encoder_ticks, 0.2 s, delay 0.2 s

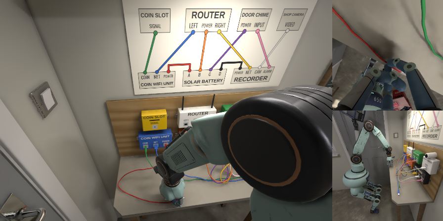R joints -21 19 120 -13 32 116, 362 131 785, 0 -5 -100, 9 -99 5, 12, tips 0 27 100, 6 3 145, -6 4 145. Torso joints 159. Base. Head -8 34. Camera 69 199 1428, 82 -11 -56, -13 -99 0
1815,2259,3416,1905,2415,3366,12,0,27,100,6,3,145,-6,4,145,159,0,0,2048,1962,2436

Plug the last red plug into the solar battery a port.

1830,2207,3384,1929,2487,3207,21,0,28,101,-13,2,134,13,2,134,159,0,0,2048,1962,2437
